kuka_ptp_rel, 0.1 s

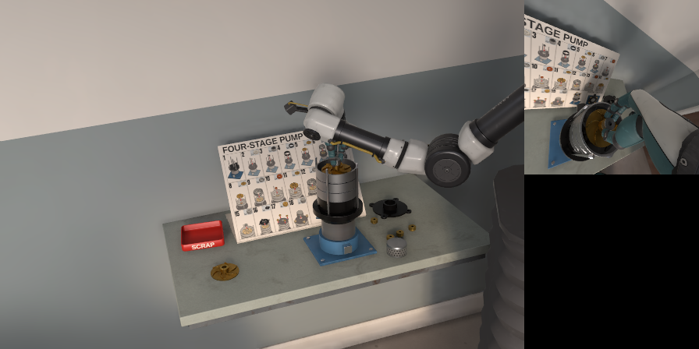R joints 37 5 74 -35 -109 80, 516 -379 281, 0 0 -100, -10 -100 0, 19, tips 15 29 125, 24 62 126, 7 64 125, -10 40 66, -21 39 60. Torso joints 446. Base. Camera 259 943 880, 30 -85 -43, -95 -29 -9

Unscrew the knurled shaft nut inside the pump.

PTP_REL {A1 -3.11, A2 1.22, A3 5.64, A4 3.71, A5 3.59, A6 -9.21}
GRIP(1.4)
SET_thumb({thumb_x 1.1, thumb_y 10.2, thumb_z -3.9})
SET_index({index_x -1.0, index_y -5.0, index_z -1.9})
SET_middle({middle_x 0.0, middle_y -5.9, middle_z -1.8})
SET_ring({ring_x 0.0, ring_y 0.0, ring_z -2.4})
SET_little({little_x 0.0, little_y 0.0, little_z -2.0})
